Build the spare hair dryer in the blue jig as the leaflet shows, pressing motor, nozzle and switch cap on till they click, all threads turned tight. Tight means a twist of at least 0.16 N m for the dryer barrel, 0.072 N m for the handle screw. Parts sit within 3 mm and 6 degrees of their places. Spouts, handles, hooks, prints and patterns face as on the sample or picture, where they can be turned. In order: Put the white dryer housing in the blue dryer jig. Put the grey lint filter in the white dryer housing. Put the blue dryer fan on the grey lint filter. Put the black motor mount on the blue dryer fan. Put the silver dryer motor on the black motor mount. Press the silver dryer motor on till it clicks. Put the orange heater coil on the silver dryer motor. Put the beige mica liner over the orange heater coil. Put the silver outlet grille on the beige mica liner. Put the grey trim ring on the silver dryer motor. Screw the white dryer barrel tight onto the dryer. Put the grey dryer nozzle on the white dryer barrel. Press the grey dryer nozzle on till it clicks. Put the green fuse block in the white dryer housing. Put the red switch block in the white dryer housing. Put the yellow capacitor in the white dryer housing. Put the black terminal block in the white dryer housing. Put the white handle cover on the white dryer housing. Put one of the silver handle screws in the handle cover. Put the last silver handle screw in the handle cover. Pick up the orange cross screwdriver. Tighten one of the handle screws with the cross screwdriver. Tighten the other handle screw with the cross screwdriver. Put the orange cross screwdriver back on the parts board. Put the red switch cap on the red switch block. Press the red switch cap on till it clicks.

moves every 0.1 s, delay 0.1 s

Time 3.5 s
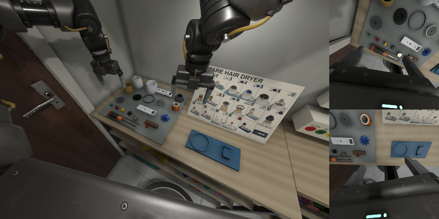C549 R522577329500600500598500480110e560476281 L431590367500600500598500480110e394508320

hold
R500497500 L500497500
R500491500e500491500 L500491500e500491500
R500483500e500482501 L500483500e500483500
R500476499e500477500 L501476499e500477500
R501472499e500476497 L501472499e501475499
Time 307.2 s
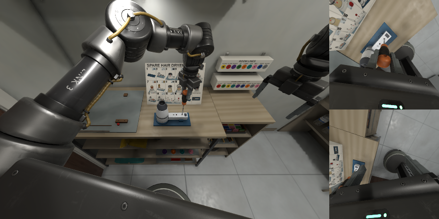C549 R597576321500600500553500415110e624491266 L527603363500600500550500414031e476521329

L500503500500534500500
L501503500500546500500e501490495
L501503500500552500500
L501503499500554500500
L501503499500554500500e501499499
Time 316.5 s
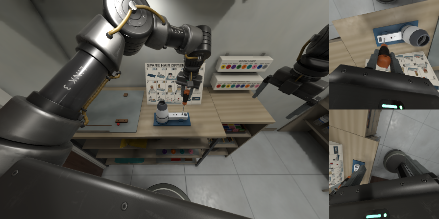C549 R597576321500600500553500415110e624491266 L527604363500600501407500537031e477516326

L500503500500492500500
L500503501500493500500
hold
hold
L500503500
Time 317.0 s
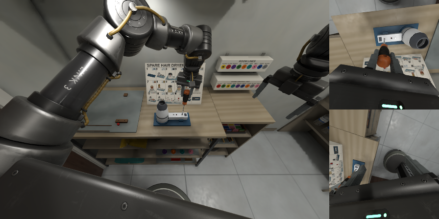C549 R597576321500600500553500415110e624491266 L527604363500600500404500529031e477516327

hold
L500499500
L499494500
L496484498
L491476494500502500500
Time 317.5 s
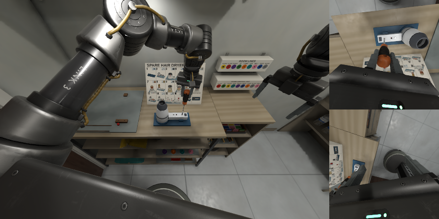C549 R597576321500600500553500415110e624491265 L527603363500600501404500529031e476516326

L478474486500504500500
L465476479501507499500
L456482475502511499500
L452489473502514499500
L450494473502516499500
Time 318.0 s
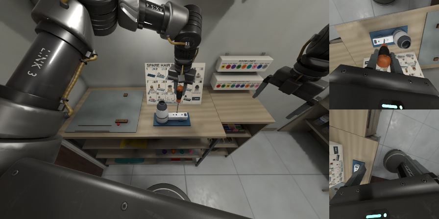C549 R597576321500600500553500415110e624491266 L514592355501600503408500539031e459503327

L449497474502518499500
L449500477502519499500
L447502481502519498500e442493493
L445504486502518498500e441497491
L444504489502518498500e439502489
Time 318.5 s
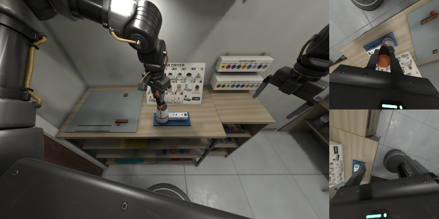C549 R597576321500600500553500415110e624491266 L488590342505600507425500566031e428496325

L445505493501517498500e439507487
L445506496501516498500e438511484
L445507498501516498500e436521484
L445507500502515498500e437529483
L444508502501514498500e438535479
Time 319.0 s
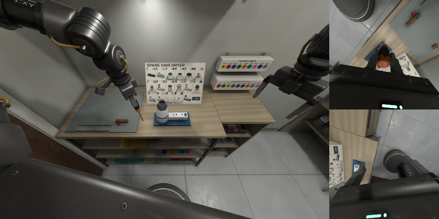C549 R597576321500600500553500415110e624491265 L459593339512599507448500586031e395501317

L444509503501514498500e442537475
L445509503501514498500
L446509504501514498500
L445510504501514498500
L446511505501513498500
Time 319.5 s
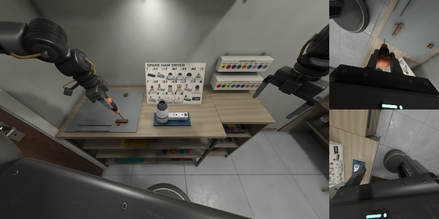C549 R597576321500600500553500415110e624491265 L430598339518598505472500596031e367519303

L446514505501513498500
L447517505500513498500e479522476
L454521504500511499500e486518483
L463525504500509499500e491517490
L478527503e495512495
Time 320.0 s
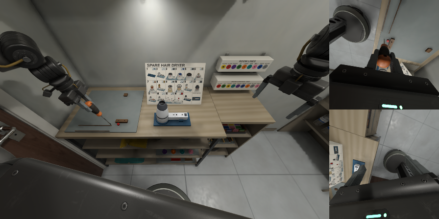C549 R597576321500600500553500415110e625491265 L403606341524597501494500600031e354533289

L491525502501502500500e498510499
L497517501e499509500
L498509500e499508500
L496505500500500501500
L494506500
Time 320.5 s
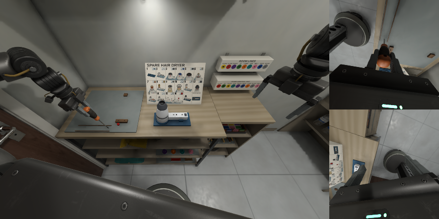C549 R597576321500600500553500415110e624491266 L397616342525597500499500600031e352539288

L490507500500499503500
L487508500
L484510500499500505500
L482511500499500505500
L480514500499500506500
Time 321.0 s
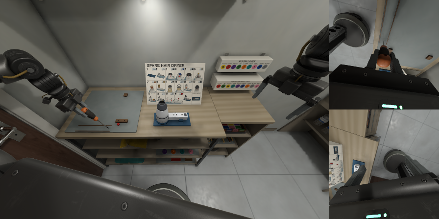C549 R597576321500600500553500415110e624491266 L392618342524597501499499600031e351541287

L478516500500500506500
L476519500500500506500
L476520500499500506500
L478522500499499506500
L480522500499500506500
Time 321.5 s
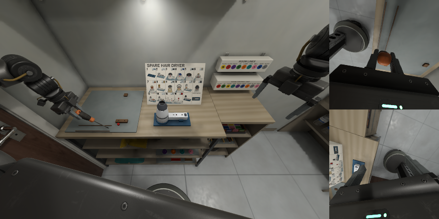C549 R597576321500600500553500415110e624491266 L381623342519598501500499600032e350543285

L482523500499500506500
L483524500499500506500
L483524500500500506500e502507504
L484523500500501506500e501509504
L486524500500500506500e501509505
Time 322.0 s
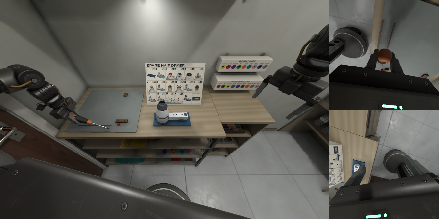C549 R597576321500600500553500415110e624491265 L371633342513599500499500600032e350545285

L487525500500500506500
L489525500500500506500
L490524501500500506500
L492522501500500505500e504508508
L494519500500500505500
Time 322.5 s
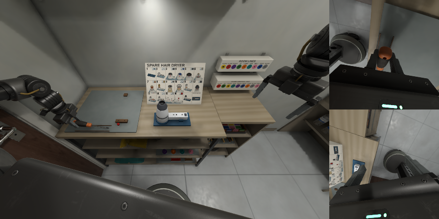C549 R597576321500600500553500415110e624491266 L365645341506600500499500600032e351549287

L495516500
L496513500500501504500
L497510500
L498508500
L498506500500500503500
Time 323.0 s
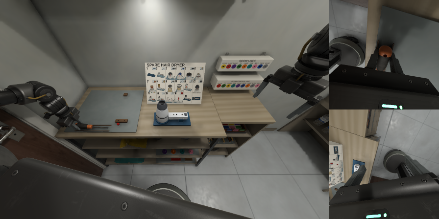C549 R597575321500600500553500415110e624491265 L363653341503600500499500600031e352551290

L498504500
L499503500
hold
hold
L499501500500500500500
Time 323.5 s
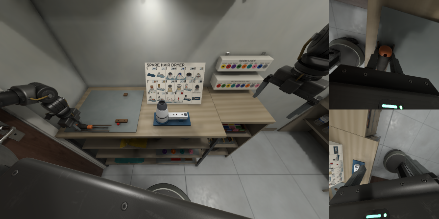C549 R597575321500600500553500415110e624491266 L363654342501600501499500600031e352551291

hold
hold
L500500500
L500500500500500500500
hold
hold
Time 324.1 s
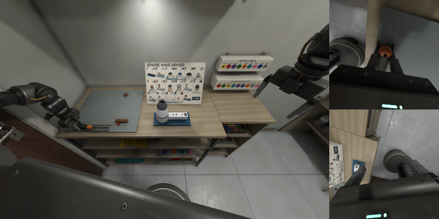C549 R597575321500600500553500415110e624491265 L363654341502600501499499600031e352551290

hold
L500500500500500500511
hold
hold
hold
